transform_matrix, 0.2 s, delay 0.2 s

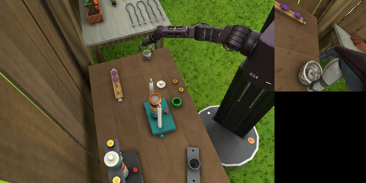R 80 -714 62, 0 0 -100, 45 -89 0, 72, tips 13 -3 105, 20 81 106, 5 81 105, -8 34 56, -18 33 50. Base. Camera 802 9 1099, -34 -43 -83, -67 73 -10
matrix: 0.891 0.455 -0.002 0.080 0.455 -0.891 0.000 -0.714 -0.002 -0.001 -1.000 0.062; gripper: 0.072; thumb: 0.013 -0.003 0.105; index: 0.020 0.081 0.106; middle: 0.005 0.081 0.105; ring: -0.008 0.034 0.056; little: -0.018 0.033 0.050
base: 0.000 0.000 0.000

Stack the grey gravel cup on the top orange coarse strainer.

matrix: 0.891 0.454 -0.002 0.081 0.454 -0.891 0.001 -0.714 -0.001 -0.002 -1.000 0.038; middle: 0.005 0.082 0.105; little: -0.017 0.033 0.050
